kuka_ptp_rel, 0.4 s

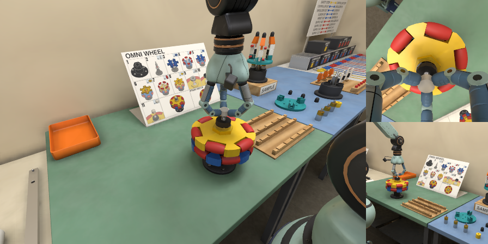R joints 19 -11 136 1 46 -27, 247 -100 163, -1 -4 -100, 99 12 -2, 18, tips 0 -18 132, 14 8 131, -14 8 132. Torso joints 211. Base. Camera 41 247 376, 61 -60 -51, -71 -71 -2

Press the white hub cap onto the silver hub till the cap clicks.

PTP_REL {A1 0.46, A2 1.28, A3 0.67, A4 0.64, A5 -1.62, A6 -0.95}
GRIP(3.0)
